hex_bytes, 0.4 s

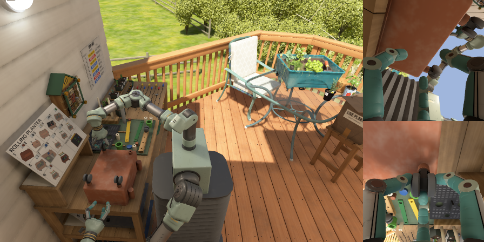R -505 1000 1026, 1 100 4, -83 -2 56, 34, tips 0 -28 146, 24 15 146, -16 9 143. L -427 1096 651, 6 1 100, -86 -50 5, 62, tips 0 39 147, 34 -19 146, -34 -19 146. Base. Camera 1999, 0 61 79, 100 -1 0

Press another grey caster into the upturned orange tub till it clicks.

7FC813728800800800DD680080080080080080080080080080D808800800800800901800800800800800800800800800800800800
